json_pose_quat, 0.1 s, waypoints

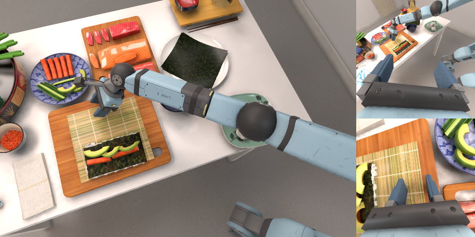R 893 -247 44, 41 51 -76, 71 -70 -8, 44. L 558 223 399, 9 -89 -44, -96 4 -27, 94. Camera 556 -65 802, 9 -33 -94, -90 -43 6
{"right": {"position": [0.893, -0.247, 0.044], "rotation": [0.170, -0.871, -0.349, -0.303], "gripper": 0.044}, "left": {"position": [0.558, 0.223, 0.399], "rotation": [0.289, 0.535, -0.660, 0.441], "gripper": 0.094}}

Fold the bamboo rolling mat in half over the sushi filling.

{"right": {"position": [0.893, -0.247, 0.037], "rotation": [0.170, -0.871, -0.344, -0.307]}}
